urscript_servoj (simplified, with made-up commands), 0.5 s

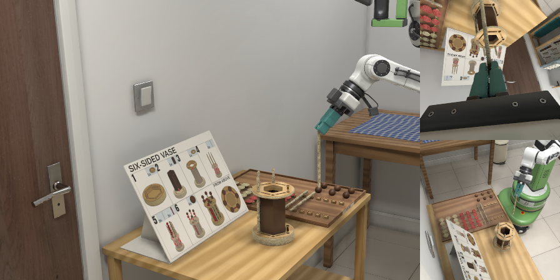R joints -135 62 78 115 -58 -71 -11, 523 479 327, 49 44 -75, -64 77 3, 8. Torso joints 548. Base. Camera -40 2018 774, 50 -82 -28, -86 -51 -3
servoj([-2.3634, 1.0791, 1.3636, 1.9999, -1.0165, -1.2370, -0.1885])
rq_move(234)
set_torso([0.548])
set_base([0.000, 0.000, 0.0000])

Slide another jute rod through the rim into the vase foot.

servoj([-2.3658, 1.0838, 1.3551, 1.9926, -1.0266, -1.2239, -0.2145])
rq_move(240)
